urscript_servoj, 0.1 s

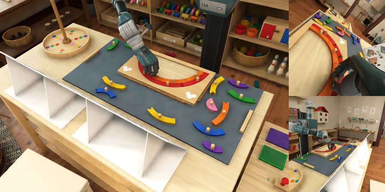R joints 91 53 -106 103 114 -43 -40, 498 -89 44, -3 5 -100, 23 97 4, 6, tips 15 36 124, 23 58 126, 6 57 125, -10 40 63, -21 39 57. Torso joints 580. Base. Camera 1186 395 780, -54 -42 -73, -57 82 -6
servoj([1.5904, 0.9293, -1.8497, 1.8038, 1.9831, -0.7462, -0.7011])
rq_move(238)
set_thumb([0.015, 0.036, 0.124])
set_index([0.023, 0.058, 0.126])
set_middle([0.006, 0.057, 0.125])
set_ring([-0.010, 0.040, 0.063])
set_little([-0.021, 0.039, 0.057])
set_torso([0.580])
set_base([0.000, 0.000, 0.0000])

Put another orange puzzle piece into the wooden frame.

servoj([1.5895, 0.9307, -1.8502, 1.8069, 1.9802, -0.7444, -0.6983])
rq_move(228)
set_thumb([0.015, 0.033, 0.124])
set_index([0.023, 0.060, 0.126])
set_middle([0.006, 0.058, 0.125])
set_ring([-0.010, 0.040, 0.064])
set_base([0.000, 0.000, 0.0003])
